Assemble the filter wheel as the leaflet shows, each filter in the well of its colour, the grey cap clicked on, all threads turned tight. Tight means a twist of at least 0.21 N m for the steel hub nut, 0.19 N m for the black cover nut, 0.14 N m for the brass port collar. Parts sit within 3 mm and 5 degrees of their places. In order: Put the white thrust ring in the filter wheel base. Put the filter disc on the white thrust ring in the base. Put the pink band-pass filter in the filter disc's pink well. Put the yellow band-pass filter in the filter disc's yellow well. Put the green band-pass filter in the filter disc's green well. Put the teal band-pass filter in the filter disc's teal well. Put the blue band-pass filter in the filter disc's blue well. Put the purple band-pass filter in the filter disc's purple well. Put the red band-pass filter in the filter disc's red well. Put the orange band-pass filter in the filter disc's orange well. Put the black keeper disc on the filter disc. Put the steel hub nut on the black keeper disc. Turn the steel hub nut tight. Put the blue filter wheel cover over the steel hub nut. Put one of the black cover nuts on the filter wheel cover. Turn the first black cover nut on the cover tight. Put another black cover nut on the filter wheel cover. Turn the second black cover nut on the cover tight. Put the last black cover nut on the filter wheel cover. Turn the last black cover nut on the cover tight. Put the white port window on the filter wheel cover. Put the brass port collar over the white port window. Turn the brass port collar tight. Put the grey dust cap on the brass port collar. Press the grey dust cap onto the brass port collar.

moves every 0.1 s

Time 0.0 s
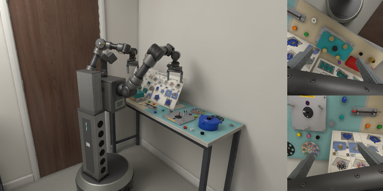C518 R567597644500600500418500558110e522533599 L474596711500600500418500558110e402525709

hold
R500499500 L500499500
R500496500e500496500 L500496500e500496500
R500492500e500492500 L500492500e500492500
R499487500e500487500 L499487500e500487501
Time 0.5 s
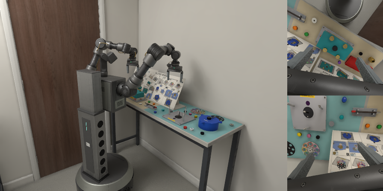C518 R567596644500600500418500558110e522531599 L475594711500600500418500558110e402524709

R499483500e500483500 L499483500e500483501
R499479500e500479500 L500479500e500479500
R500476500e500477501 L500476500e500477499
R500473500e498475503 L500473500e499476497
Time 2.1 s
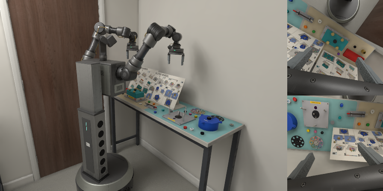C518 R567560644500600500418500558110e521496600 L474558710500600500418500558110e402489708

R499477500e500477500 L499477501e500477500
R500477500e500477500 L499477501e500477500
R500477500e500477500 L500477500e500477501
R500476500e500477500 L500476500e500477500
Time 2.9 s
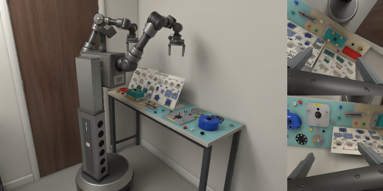C518 R567542644500600500418500558110e521478600 L474540711500600500418500558110e402471708

R499477500e500477500 L499477500e500477500
R500477500e500477500 L500477500e500477500
R500476500e500477501 L500476500e500477499
R500478500e500478500 L500478500e500477500
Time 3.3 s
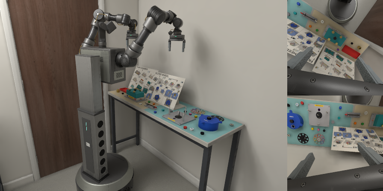C518 R567533644500600500418500558110e521469600 L474531711500600500418500558110e402463708

R500478501e500478500 L500478500e500477500
R500478500e500477500 L500478500e500477501
R499477500e500477500 L500477500e500477500
R499476500e500477500 L500476500e500477500
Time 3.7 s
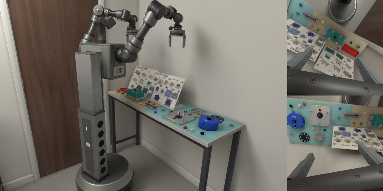C518 R567524644500600500418500558110e521461600 L474523710500600500418500558110e402454708

R499478500e501478499 L499478500e500477501
R500482500e503480497 L499482500e501478503
R500486500e504483496 L500487500e501481504
R500490500e502489498 L500491500e501487502
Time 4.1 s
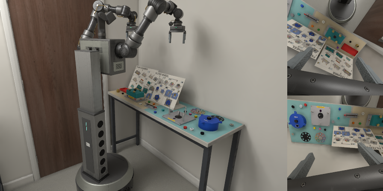C518 R567517644500600500419500558110e522453599 L474516710500600500418500558110e402445709

L500494500e500494500
hold
hold
hold
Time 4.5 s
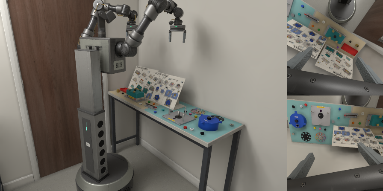C518 R567516644500600500418500558110e522451598 L474514710500600500418500558110e402444709

R500499500
R502502496
R506508487499500500500
R511518474
R515529461498499499500
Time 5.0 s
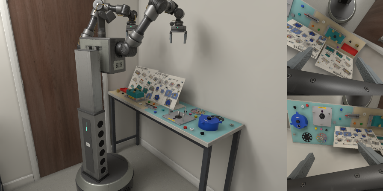C518 R569519640500600499418501558110e524453595 L474514711500600500418500558110e402444709

R516540451497498499500 L501500499
R515552445496496500500
R511564444496494502500
R505575447496491503500e523549455
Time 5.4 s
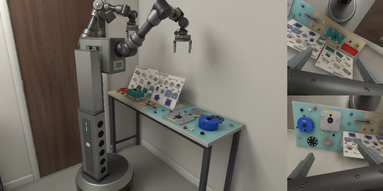C518 R575538620500600496416503554110e530464580 L474514710500600500418500558110e402444709

R498585454496487503500e525558456
R490590466496483503500e525564462
R482593479497479504500e525568470
R475592493499476504500e524571478
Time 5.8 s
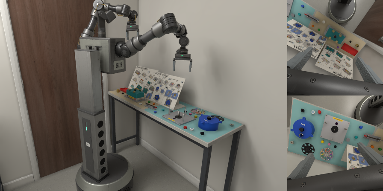C518 R573572605497600491406500535110e540489564 L475514710500600500418500558110e402444709

R470585507500474503500e523571487
R467577519502472502500e522569497
R466566528503472501500e521565505
R466555533505473500500e517558509
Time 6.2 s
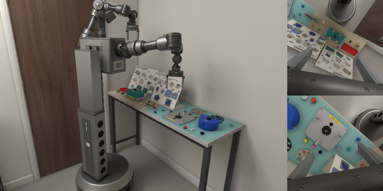C518 R561603611497600491400497499110e549515562 L475514710500600500418500558110e402444709

R468543534505475500500
R471533532505478499500
R476524528505482499500
R483515520504487499500
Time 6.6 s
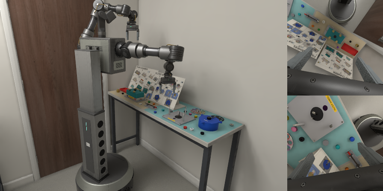C518 R549618623500600498405499469110e554533568 L474514711500600500418500558110e402444709

R490508512503492500500
R495503505
hold
hold
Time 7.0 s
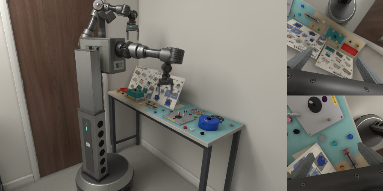C518 R546620626500600500407500462110e554536569 L474514711500600500418500558110e402444709

hold
R493504507500500500460e504509509
R485509516500500500460e509516519
R478512523500500500460e513519530
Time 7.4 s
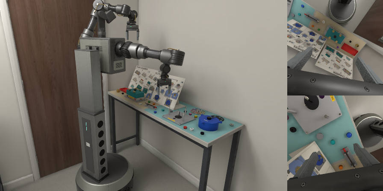C518 R543622630500600500407500462083e556539572 L474514710500600500418500558110e402444709

R476513525500500500460e514517536
R475514526500500499468e515515541
R471516530e516516552
R465519536e515520567
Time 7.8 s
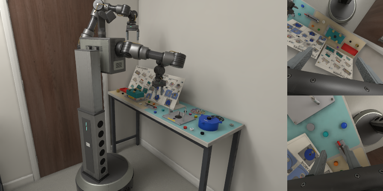C518 R532628641501600500407501463044e561545588 L474514710500600500418500558110e402444709

R460522541e513520579
R459523542e507517585
R459523542e501512587
R458523541e493508589
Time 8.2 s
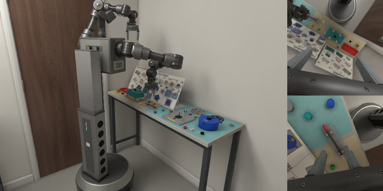C518 R516637657500600500407501462044e564552620 L475514711500600500418500558110e402444709

R458522541e485503590
R459522541e478500587
R462522539e473505574
R465521536
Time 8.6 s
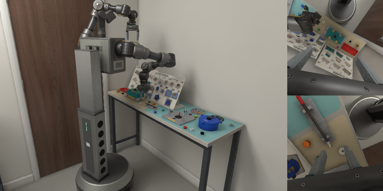C518 R501646672501600500407501463044e556553653 L474514711500600500418500558110e402444709

R474518526
R484514516
R493509506
R498504501500500500500
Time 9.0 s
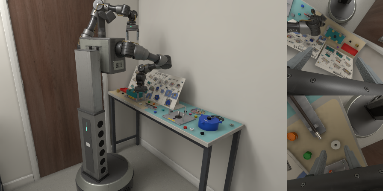C518 R495651678500600500407500462044e549559663 L474514711500600500418500558110e402444709

hold
hold
hold
R499506500
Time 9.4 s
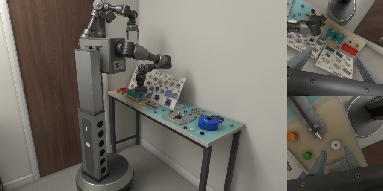C518 R495651678501600500407500463044e549559663 L474514711500600500418500558110e402444709

R499513500500500501500
R499520499
R499522500
R499520500
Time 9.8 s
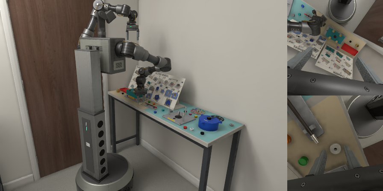C518 R495659678500600500407499463044e548564661 L474514710500600500418500558110e402444709

R499515500
R500509500
R500504500
hold
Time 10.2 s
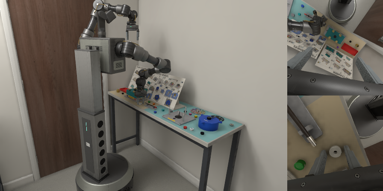C518 R495662678500600500407500463044e548567659 L474514711500600500418500558110e402444709

R500500500500500500478
R500499500
hold
hold
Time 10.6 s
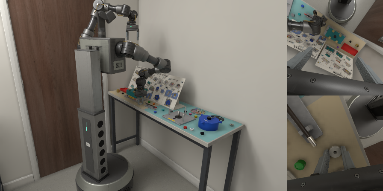C518 R495662678500600500407500463029e548567659 L474514711500600500418500558110e402444709

hold
hold
R500490500
R501479499500501500490
R506465494e510473502
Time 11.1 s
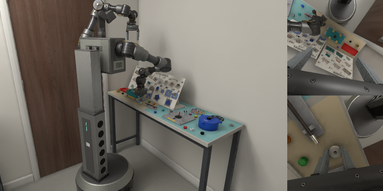C518 R495657677500600500407500463028e548565660 L474514711500600500418500558110e402444709

R512460487500502500500e515467495
R522464477500502500500
R530476468499502500500
R537485461499502500500
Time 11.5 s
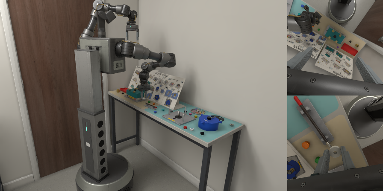C518 R504644668500600500406500465028e556553652 L474514711500600500418500558110e402444709

R539491458500503500500
R540493457500503500500
R540493457
R540493458500502500500e506481420
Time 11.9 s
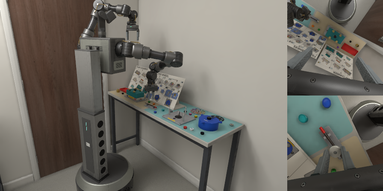C518 R520641652499600500405499468028e565548624 L475514711500600500418500558110e402444709

R539493458500503500500e500480420
R540494458e494479423
R540494458500502500500
R540493458500502499500
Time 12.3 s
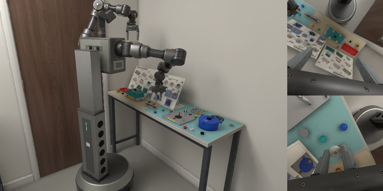C518 R536639636499600500404499472028e563540593 L474514711500600500418500558110e402444709

R539493459500503499500
R539493459500503499500
R540493458500503500500
R541493458
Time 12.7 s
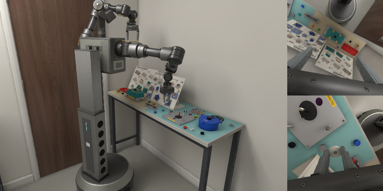C518 R552636620499600500403500475028e555535570 L474514711500600500418500558110e402444709

R541494458499502500500
R540495458499502500500
R538497460500503499500
R533506465500502499500
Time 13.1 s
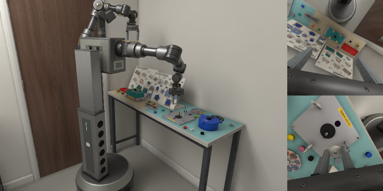C518 R567635604500600500402500478028e547532558 L474514711500600500418500558110e402444709

R525515474500502499500
R515522485
R507522493
R501515498
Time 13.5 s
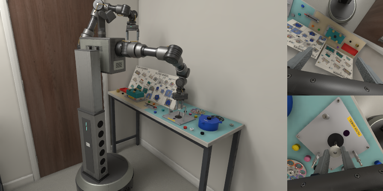C518 R573643598500600500402500479028e548532559 L475514711500600500418500558110e402444709

R500506500500500500500
hold
hold
hold
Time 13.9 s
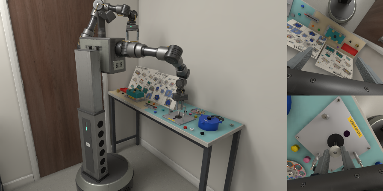C518 R573643598500600500402500479028e548533560 L474514710500600500418500558110e402444709

hold
hold
R499501500
R497502499
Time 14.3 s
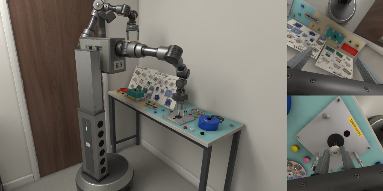C518 R573644598500600500402500479028e548533560 L475514711500600500418500558110e402444709

R497504499
R499505499
R500506500
R500506500
